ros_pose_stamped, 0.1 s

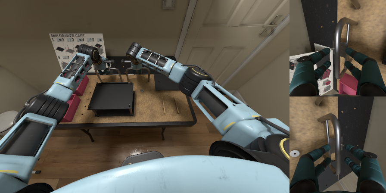R 690 -72 150, 52 -9 -85, 83 -15 53, 33, tips 19 -24 131, 19 25 131, -19 25 131, -19 -25 131. L 729 148 150, 52 -9 -85, -84 15 -53, 34, tips 19 25 131, 19 -25 131, -19 -25 131, -19 25 131. Base. Camera 126 -14 600, 56 -11 -82, -19 -98 0
right_pose: {position: {x: 0.6904, y: -0.0722, z: 0.1503}, orientation: {x: 0.737, y: 0.617, z: 0.177, w: 0.213}}
right_gripper: {position: 0.0331}
right_thumb: {thumb_x: 0.0186, thumb_y: -0.0244, thumb_z: 0.1313}
right_index: {index_x: 0.0186, index_y: 0.0248, index_z: 0.1313}
right_middle: {middle_x: -0.0186, middle_y: 0.0252, middle_z: 0.1312}
right_ring: {ring_x: -0.0186, ring_y: -0.0249, ring_z: 0.1308}
left_pose: {position: {x: 0.7289, y: 0.1476, z: 0.1496}, orientation: {x: -0.619, y: 0.736, z: -0.210, w: 0.178}}
left_gripper: {position: 0.0343}
left_thumb: {thumb_x: 0.0189, thumb_y: 0.0252, thumb_z: 0.1307}
left_index: {index_x: 0.0186, index_y: -0.0253, index_z: 0.1306}
left_middle: {middle_x: -0.0186, middle_y: -0.0252, middle_z: 0.1310}
left_ring: {ring_x: -0.0186, ring_y: 0.0253, ring_z: 0.1308}
base: {forward: 0.0000, left: 0.0000, turn_left: 0.000}

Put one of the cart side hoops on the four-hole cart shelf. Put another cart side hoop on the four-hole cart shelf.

right_pose: {position: {x: 0.6902, y: -0.0723, z: 0.1505}, orientation: {x: 0.737, y: 0.617, z: 0.177, w: 0.213}}
right_gripper: {position: 0.0242}
right_thumb: {thumb_x: 0.0186, thumb_y: -0.0184, thumb_z: 0.1313}
right_index: {index_x: 0.0186, index_y: 0.0188, index_z: 0.1313}
right_middle: {middle_x: -0.0186, middle_y: 0.0202, middle_z: 0.1312}
right_ring: {ring_x: -0.0186, ring_y: -0.0209, ring_z: 0.1308}
left_pose: {position: {x: 0.7288, y: 0.1477, z: 0.1497}, orientation: {x: -0.619, y: 0.735, z: -0.210, w: 0.178}}
left_gripper: {position: 0.0283}
left_thumb: {thumb_x: 0.0189, thumb_y: 0.0212, thumb_z: 0.1307}
left_index: {index_x: 0.0186, index_y: -0.0213, index_z: 0.1306}
left_middle: {middle_x: -0.0186, middle_y: -0.0202, middle_z: 0.1310}
left_ring: {ring_x: -0.0186, ring_y: 0.0213, ring_z: 0.1308}
base: {forward: 0.0000, left: 0.0001, turn_left: 0.000}
